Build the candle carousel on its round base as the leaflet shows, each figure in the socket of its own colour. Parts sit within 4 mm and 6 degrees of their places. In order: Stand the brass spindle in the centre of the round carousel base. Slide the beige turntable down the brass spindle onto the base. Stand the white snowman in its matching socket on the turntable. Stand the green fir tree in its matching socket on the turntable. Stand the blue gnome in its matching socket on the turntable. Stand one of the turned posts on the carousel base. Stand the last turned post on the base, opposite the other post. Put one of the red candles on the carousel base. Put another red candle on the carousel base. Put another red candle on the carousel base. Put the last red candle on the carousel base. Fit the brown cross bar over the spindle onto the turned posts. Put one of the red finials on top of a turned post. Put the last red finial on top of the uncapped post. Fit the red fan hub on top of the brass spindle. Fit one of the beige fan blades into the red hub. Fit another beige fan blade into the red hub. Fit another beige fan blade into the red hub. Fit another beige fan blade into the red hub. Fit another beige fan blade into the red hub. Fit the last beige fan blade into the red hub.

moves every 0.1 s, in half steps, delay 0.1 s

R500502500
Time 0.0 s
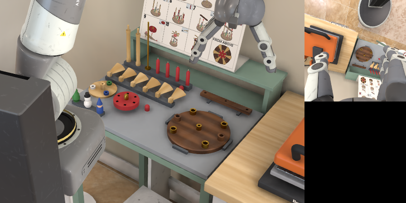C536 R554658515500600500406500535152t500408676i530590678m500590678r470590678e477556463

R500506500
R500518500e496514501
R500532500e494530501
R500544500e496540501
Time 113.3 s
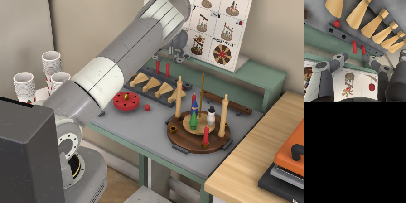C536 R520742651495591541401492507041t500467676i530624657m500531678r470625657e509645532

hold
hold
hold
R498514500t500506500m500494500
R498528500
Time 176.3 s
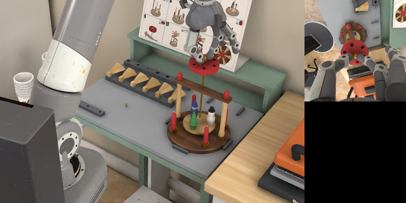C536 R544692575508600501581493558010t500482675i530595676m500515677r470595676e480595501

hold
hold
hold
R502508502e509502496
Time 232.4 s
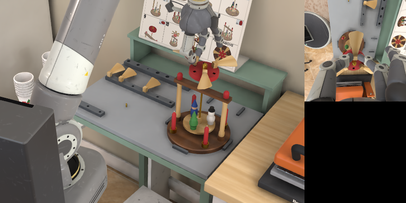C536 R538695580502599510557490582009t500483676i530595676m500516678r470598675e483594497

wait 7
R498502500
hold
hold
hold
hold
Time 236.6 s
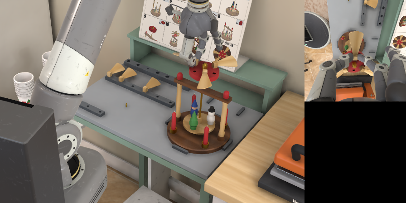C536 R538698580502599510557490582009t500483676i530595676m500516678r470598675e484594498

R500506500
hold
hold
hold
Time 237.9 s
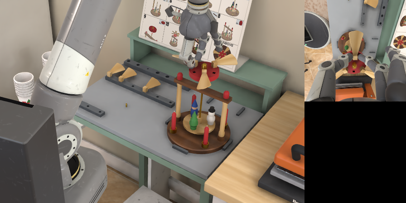C536 R538699580502599510557490582016t500480676i530595676m500519678r470598675e484595498

R498484500t500492500i500520488r500515490
R493480504502498500500i500516489r500512491
R485482507500494500500i500511491r500513490
R468486513500486502500i500509493r500511492
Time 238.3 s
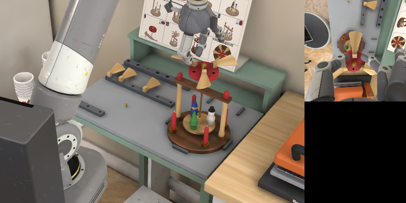C536 R537696580502599511556490582033t500471676i530615665m500527678r470613666e483594497

R451490522500478502500i500506495
R438498529500472500500
R432506536498468500500i500502499r500502498
R431516542498466502500
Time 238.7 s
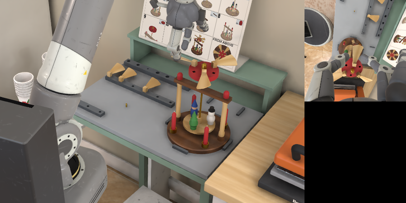C536 R527693585500599511543490590034t500471676i530623658m500528678r470623659e480593497

R436524548498464502500e508512521
R443532550500464502500
R447538551500466502500
R452542555500464502500i500501499
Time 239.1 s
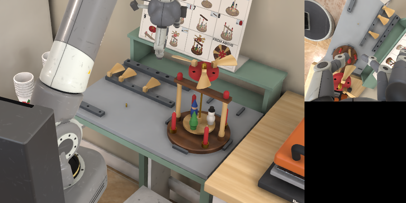C536 R511698596496599509514491599034t500470676i530624658m500528678r470623659e481595502

R455546558500464502500
R460550557500464500500
R460552557500464500500i500502498
R461552559502466502500
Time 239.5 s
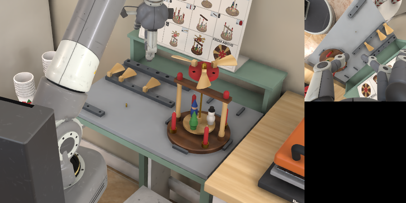C536 R501709608492600507486492599034t500470676i530623658m500528678r470623659e485603513

R465554558502466502500
R465556558500464500500
R463556560500464500500
R463558560502466500500
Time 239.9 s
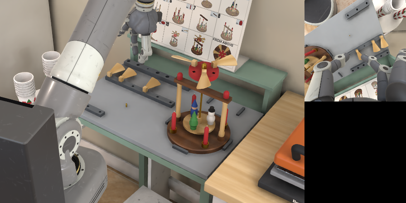C536 R493720621490599503460493591034t500470676i530623659m500528678r470623659e487615526

R465558558502466502500
R467560560500464502500
R467564560500464500500
R465570558500466500500
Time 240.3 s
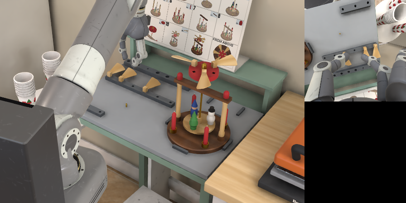C536 R485733635488599500436492577034t500470676i530623659m500528678r470623659e486631540

R468570553502468500500
R476564544502474500500
R484556530502482500500
R491540516502492500500
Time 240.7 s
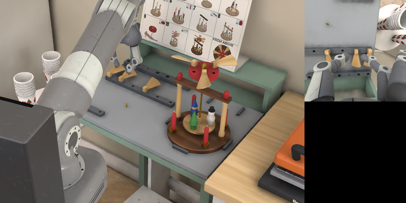C536 R478747645488599497421493561034t500470676i530623659m500528678r470623659e479651552

R497526507
R500512502502500500500
hold
R500502500
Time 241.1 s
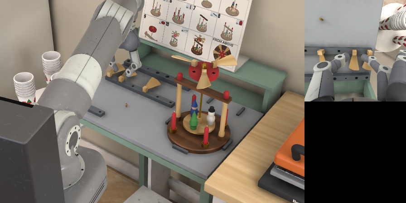C536 R478752647488599497419492559034t500470676i530623659m500528678r470623659e478658554

hold
hold
hold
R498514500t500504500i500502498m500496500r500502498
R498528500t500505500m500495500
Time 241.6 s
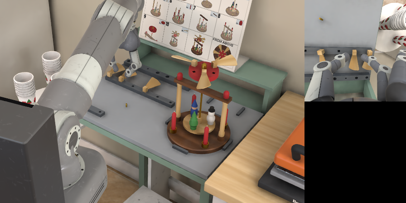C536 R478752647488599497420492559034t500471676i530623659m500527678r470623659e478657554

R498532500t500505500m500495500
R500524500t500505500m500495500
Rt500505500m500495500
R500504500t500505500m500495500
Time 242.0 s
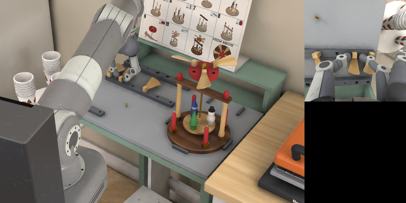C536 R477758647488599497420492559022t500476676i530622659m500521678r470622660e478661554

Rt500505500m500495500
Rt500505500m500495500
Rt500505500m500495500
Rt500499500m500498500
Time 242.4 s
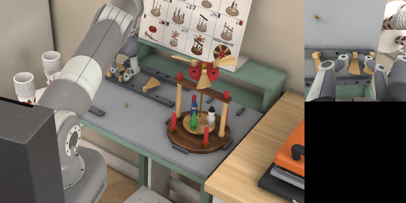C536 R477758647489599497420492559011t500481676i530622659m500516679r470622660e478661554

Rt500502499i500502498m500495498r500502498
Rt500505498i500499501m500491496r500499501
Rt500508497i500494505m500488495r500495504
Ri500492507r500492506
Rt500508497i500491507r500491507
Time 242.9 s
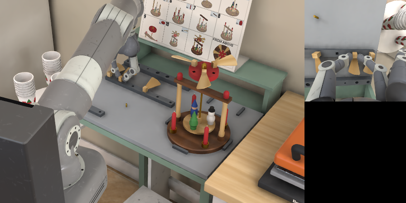C536 R477758647489599497419492559010t500481676i530621661m500514678r470621661e478661554

Ri500492506r500492506
R500502500r500492505
R500494500i500497502r500496503
R500482500r500497502
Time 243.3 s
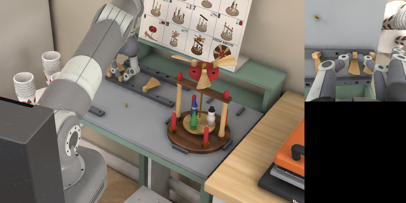C536 R477758647489599497420492559009t500482676i530610669m500514678r470609669e478661554

R505464497500498500500r500496502
R512450489500496500500r500499500
R528440476500494500500i500499501
R546434464500492500500
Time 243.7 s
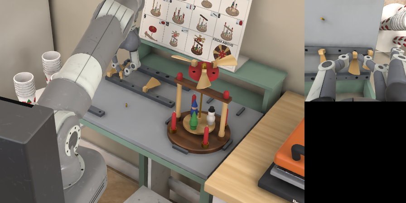C536 R479750646489599497419492557009t500482676i530608670m500514678r470601674e479655553

R556434456500488500500e541434459
R562438451500486500500
R563440451500486500500
R563442449500486500500
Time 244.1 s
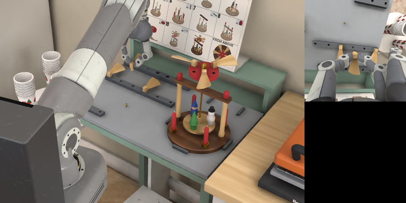C536 R488737638489599498415492551009t500482676i530606672m500514678r470601674e487640544

R565444446500486500500
R567444446498488500500
R567444448498488500500
R565446448500486500500
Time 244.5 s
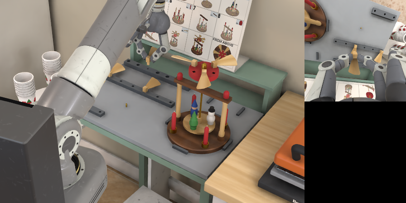C536 R505722625490599497409492541009t500482676i530606672m500514678r470601674e494629534

R565448446500486500500
R566448444500486500500
R566448444498486500500
R564448442498486500500
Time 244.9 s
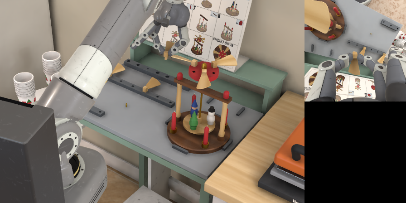C536 R519710614490599497405491531009t500482676i530606672m500514678r470601674e499620523

R562450441500486500500
R561452439500486500500
R558458435500486500500
R554468434500488500500
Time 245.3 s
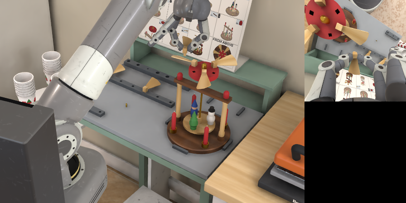C536 R533698601490599497402491520009t500482676i530606672m500514678r470601674e501614514

R545480438498490500500
R534490448498492500500e510488467
R522500467498494500500
R513506481500496500500
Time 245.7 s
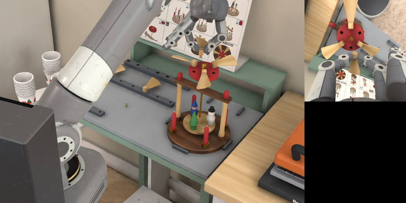C536 R544693587490599496401491512009t500482676i530606672m500514678r470601674e504610505

R502506491
R499504496
R500502500
hold
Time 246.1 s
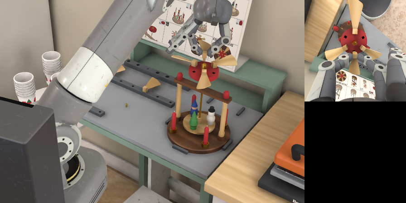C536 R545693585490599496401491510009t500482676i530606672m500514678r470601674e504609503

hold
hold
hold
R500506500
R500510500
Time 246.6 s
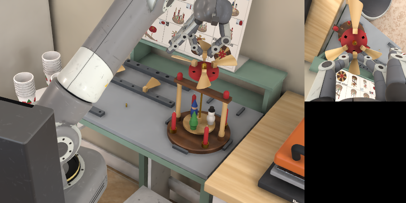C536 R545693585490599496401491510009t500482676i530606672m500514678r470601674e504609503

R500510498
R500510498
R500508500
hold
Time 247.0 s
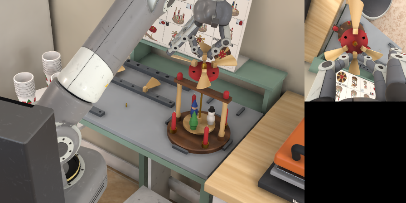C536 R545695585490599496401491510009t500482676i530606672m500514678r470601674e505609503

R500504500
R500504500
R500504500
R500504500
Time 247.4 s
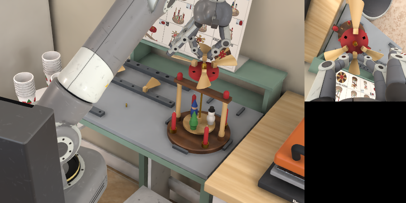C536 R546696585490599496401491510009t500482676i530606672m500514678r470601674e505610503

hold
R500504498
hold
R498504500
hold
